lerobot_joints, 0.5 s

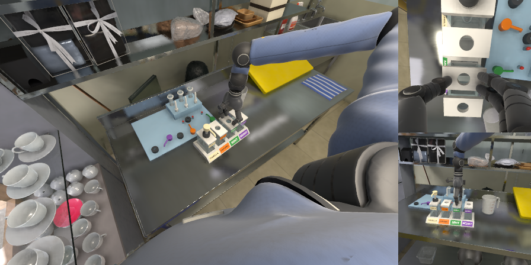R joints 104 66 -120 122 -72 -5 130, 589 -424 157, 1 0 -100, 97 24 1, 53, tips 0 -39 177, 15 37 178, -15 37 178. Torso joints 851. Head -24 53. Camera 123 -38 808, 55 -23 -80, -40 -92 0
{"j1.pos": 103.8, "j2.pos": 65.6, "j3.pos": -120.0, "j4.pos": 121.8, "j5.pos": -72.2, "j6.pos": -4.9, "j7.pos": 130.3, "grip.pos": 35, "thumb_x.pos": 0.0, "thumb_y.pos": -39.1, "thumb_z.pos": 176.6, "index_x.pos": 15.2, "index_y.pos": 36.7, "index_z.pos": 177.8, "middle_x.pos": -15.2, "middle_y.pos": 36.7, "middle_z.pos": 178.0, "t1.pos": 851.4, "pan.pos": -23.5, "tilt.pos": 53.2}

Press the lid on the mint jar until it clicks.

{"j1.pos": 101.8, "j2.pos": 65.3, "j3.pos": -120.3, "j4.pos": 120.5, "j5.pos": -70.6, "j6.pos": -6.1, "j7.pos": 129.3, "grip.pos": 36, "thumb_x.pos": 0.0, "thumb_y.pos": -38.6, "thumb_z.pos": 177.3, "index_x.pos": 15.2, "index_y.pos": 38.5, "index_z.pos": 178.4, "middle_x.pos": -15.2, "middle_y.pos": 38.5, "middle_z.pos": 178.5, "t1.pos": 850.3, "pan.pos": -23.5, "tilt.pos": 53.2}
